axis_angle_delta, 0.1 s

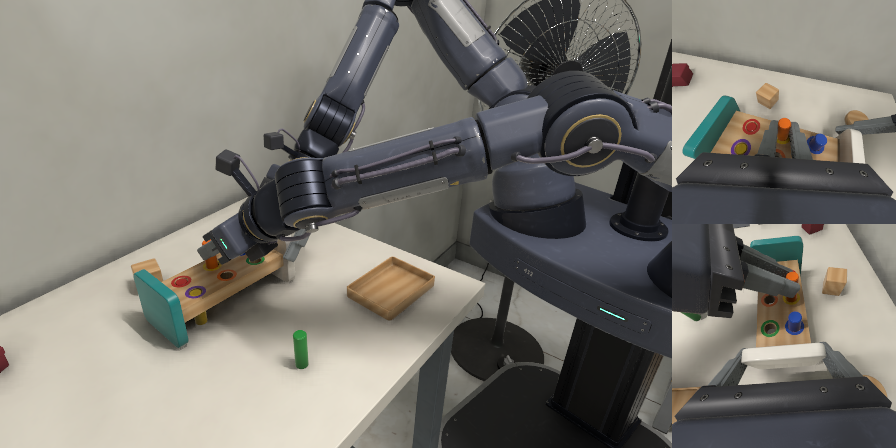R 494 -372 62, 67 8 -74, 12 -99 0, 100. L 593 -371 92, 27 -75 -60, -94 -33 0, 17. Camera 844 232 494, -55 -67 -50, -77 64 -2

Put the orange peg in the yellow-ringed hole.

right position: -0.1 0.1 0.0; rotation: 0.16 0.20 0.97 0.2; gripper: 9.0
left position: 0.0 0.0 -0.5; rotation: 0.88 0.48 -0.02 1.4; gripper: 2.7
